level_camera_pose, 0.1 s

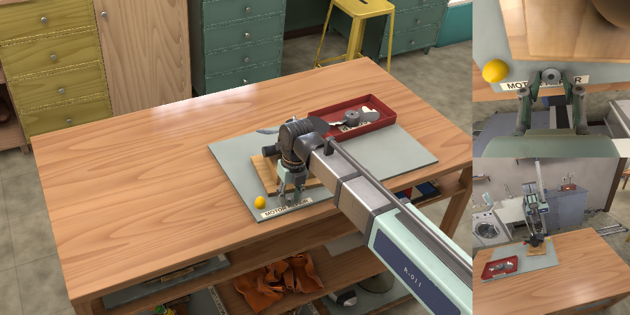R 164 1016 1011, 0 100 0, 94 0 35, 38. Base. Camera 1044, 1 65 76, 100 -1 0
R541754503500600500594500535038 B500500500

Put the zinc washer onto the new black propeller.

R541754503500600500594500535000
